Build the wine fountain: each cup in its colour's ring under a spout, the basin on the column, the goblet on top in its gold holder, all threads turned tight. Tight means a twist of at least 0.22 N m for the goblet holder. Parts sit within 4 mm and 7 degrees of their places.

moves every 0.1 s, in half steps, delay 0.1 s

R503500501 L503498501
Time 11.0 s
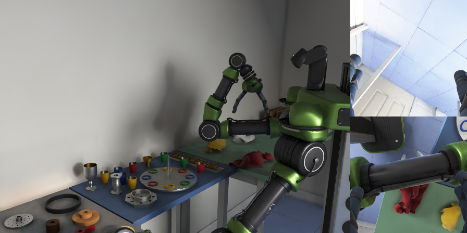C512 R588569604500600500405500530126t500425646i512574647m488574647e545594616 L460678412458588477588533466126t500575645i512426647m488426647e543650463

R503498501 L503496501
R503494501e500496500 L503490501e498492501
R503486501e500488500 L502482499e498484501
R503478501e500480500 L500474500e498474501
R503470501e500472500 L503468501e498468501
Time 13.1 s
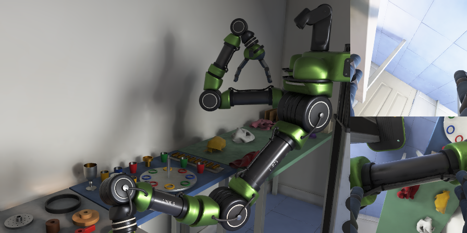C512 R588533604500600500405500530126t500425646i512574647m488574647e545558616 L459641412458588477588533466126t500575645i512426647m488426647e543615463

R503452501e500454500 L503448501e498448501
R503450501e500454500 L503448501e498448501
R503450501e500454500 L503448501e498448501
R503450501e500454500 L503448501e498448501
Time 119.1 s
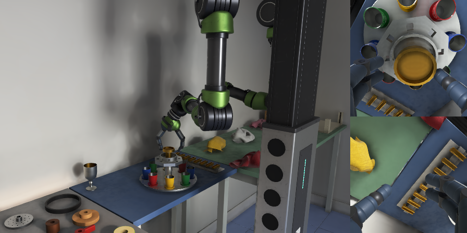C512 R553602669500600500499500400047t500467646i512531647m488531647e617556594 L498614602500600501401500513070t500544645i512457647m488457647e536556514

L586500503500500500500
L580500471t500496501
L558500439t500495501
L527500419
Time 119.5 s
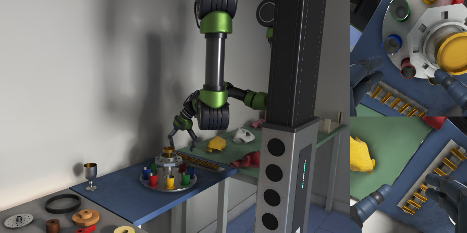C512 R553602669500600500499500400047t500467646i512531647m488531647e617556594 L511613604500600500401500513071t500546645i512457647m488457647e535557515

L491502415
L455502427t500501500
L432502455t500503500
L420500488t500505500
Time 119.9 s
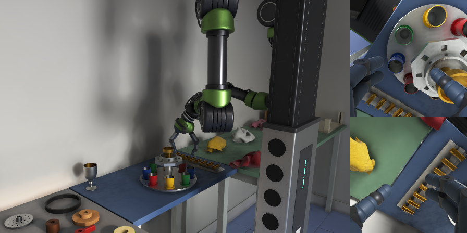C512 R553602668500600500499500400047t500467646i512531647m488531647e617556594 L511614590500600500401500513065t500539646i512457647m488457647e536555503

L426500527t500506500
L441500559t500507500
L471498580t500506500
L508498586
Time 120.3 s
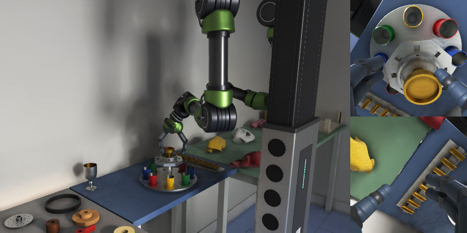C512 R553602668500600500499500400047t500467646i512531647m488531647e617556594 L499614593500600500401500512074t500548646i512457647m488457647e538556506

L544498569t500498500
L570498544t500496500
L580500506t500495500
L576500469t500493500
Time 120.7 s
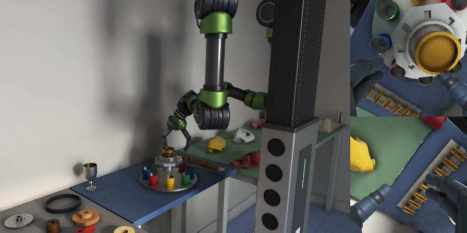C512 R553602669500600500499500400047t500467646i512531647m488531647e617556594 L506614605500600500401500513075t500550646i512457647m488457647e535557517

L555500439
L524500418t500495499
L489500416
L456502428
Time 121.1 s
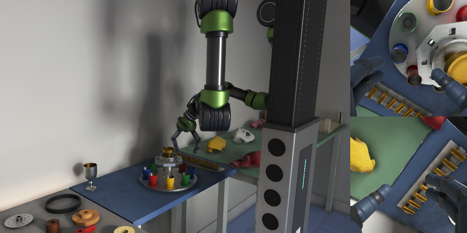C512 R554602669500600500499500400047t500467646i512531647m488531647e618556594 L515614596500600500401500514066t500541645i512457647m488457647e535556509

L433500456t500502500
L421500490t500504501
L426500527t500506501
L442500558t500507501
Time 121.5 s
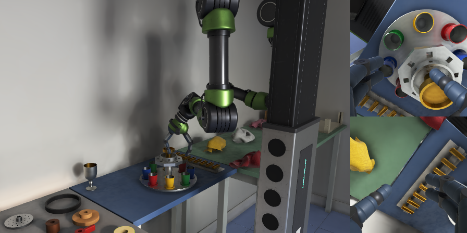C512 R553602668500600500499500400047t500467646i512531647m488531647e617556594 L504614588500600500401500513065t500539645i512457647m488457647e538555501

L474500580t500506501
L509500588
L544500572
L571498545t500496500
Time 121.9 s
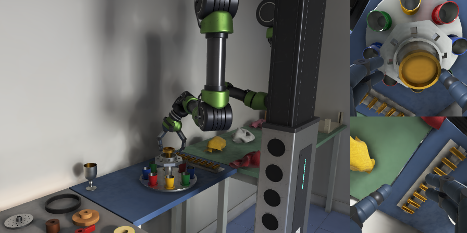C512 R553602669500600500499500400047t500467646i512531647m488531647e617556594 L499614601500600500401500512075t500549646i512457647m488457647e536556513

L582498507t500495500
L578498469t500494500
L558500439t500494500
L527502419t500495499
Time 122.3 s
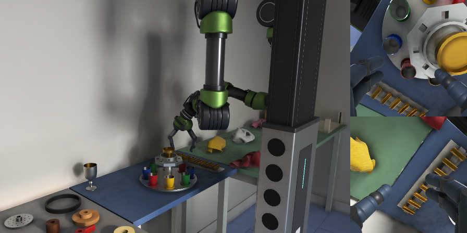C512 R553602669500600500499500400047t500467646i512531647m488531647e618556594 L513614603500600500401500514070t500544646i512457647m488457647e535557515

L490502418
L456500428t500501500
L433500456
L421500490t500505500
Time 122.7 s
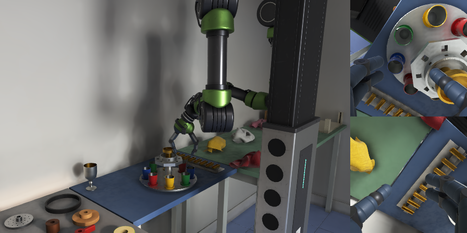C512 R553602668500600500499500400047t500467646i512531647m488531647e617556594 L511614590500600500401500513064t500539645i512457647m488457647e536555503

L420500526t500506500
L426500562t500507500
L445498569t500506500
L469498549
